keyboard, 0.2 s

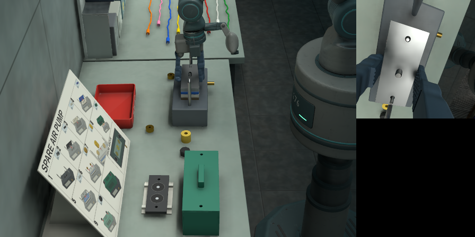R 41 1030 1582, 9 100 0, 99 -9 -4, 55. Camera 1146, -1 60 80, 100 2 0

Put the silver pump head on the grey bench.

> r17 x10
